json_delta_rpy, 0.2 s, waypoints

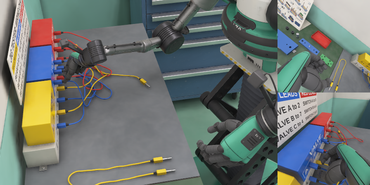R 584 -340 127, 53 -16 -83, -29 -96 0, 10, tips 14 29 124, 17 64 125, 6 44 73, -10 40 65, -21 40 58. L 422 303 318, 14 -81 -57, -81 -42 40, 25, tips 15 -26 124, 21 -67 126, 4 -67 125, -12 -68 122, -27 -69 109. Base. Camera 805 795 939, -32 -71 -62, -90 43 -3

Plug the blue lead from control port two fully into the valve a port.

{"right": {"position": {"x": -17.3, "y": 22.6, "z": 18.7}, "rotation": {"roll": 0.0, "pitch": 0.0, "yaw": 8.0}, "grip": 0.15, "thumb": {"thumb_x": 0.0, "thumb_y": -2.0, "thumb_z": 0.0}, "index": {"index_x": -2.0, "index_y": 3.8, "index_z": 0.1}, "middle": {"middle_x": 0.0, "middle_y": -0.3, "middle_z": 1.8}, "ring": {"ring_x": 0.0, "ring_y": 0.1, "ring_z": 1.1}, "little": {"little_x": 0.0, "little_y": 0.0, "little_z": 2.0}}, "left": {"position": {"x": -0.1, "y": 0.4, "z": -0.1}, "grip": 0.27, "middle": {"middle_x": 0.0, "middle_y": -0.5, "middle_z": 0.0}, "ring": {"ring_x": 0.0, "ring_y": 0.1, "ring_z": 0.0}, "little": {"little_x": 0.1, "little_y": -0.4, "little_z": 0.0}}, "base": {"forward": -0.1, "left": 0.1, "turn_left": 0.0}}
